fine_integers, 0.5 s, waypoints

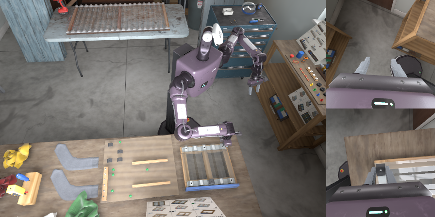R 478 -86 96, 16 21 -97, 80 -61 0, 27. L 356 388 204, 35 -12 -93, -34 -94 -1, 62. Base. Camera 612 -854 1404, -42 39 -82, 67 75 2
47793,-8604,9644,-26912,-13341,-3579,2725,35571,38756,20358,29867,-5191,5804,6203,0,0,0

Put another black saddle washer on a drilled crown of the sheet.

46982,-9795,7782,-26808,-13427,-3515,0,35587,38756,20353,29828,-5068,5675,6203,-2,16,8
